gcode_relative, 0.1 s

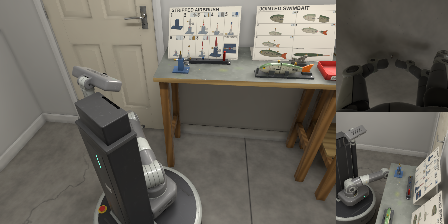R 370 630 36, -1 0 -100, -5 -100 0, 15, tips 0 -20 158, 30 119 162, 0 18 160, -30 125 157. Base. Camera -343 -645 1471, 51 60 -62, 73 -68 -7

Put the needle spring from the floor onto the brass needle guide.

G91 G1 X-0.1 Y-0.2 Z-3.0 A0.0 B0.0 C0.0 S14.3
